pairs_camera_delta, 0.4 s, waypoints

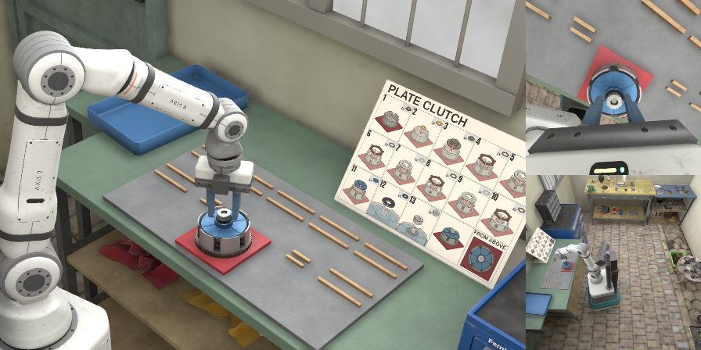R -82 76 1726, -5 81 59, 99 13 -9, 39. Base. Camera 1176, 5 -81 -59

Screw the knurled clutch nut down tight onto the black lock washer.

position x=+0 y=+0 z=+0 rotation rx=+2.5 ry=-43.4 rz=-31.4 | base forward=+0 left=+0 turn_left=+0.0
